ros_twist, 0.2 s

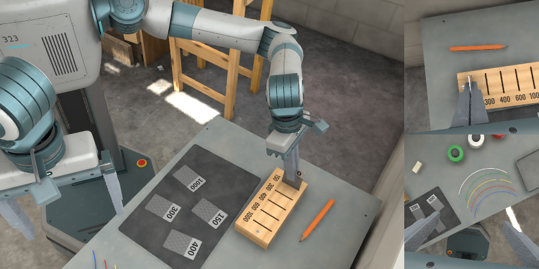R 678 53 325, 0 0 -100, 0 -100 0, 128. L 571 541 83, 21 16 -96, 58 -81 0, 1. Camera 1012 161 849, -63 20 -75, 30 95 0

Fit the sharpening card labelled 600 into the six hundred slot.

right_twist: {linear: {x: 0.000, y: 0.000, z: 0.000}, angular: {x: 0.00, y: 0.00, z: 0.00}}
right_gripper: {position: 0.128}
left_twist: {linear: {x: 0.081, y: -0.115, z: 0.068}, angular: {x: 0.00, y: 0.00, z: 0.00}}
left_gripper: {position: 0.002}
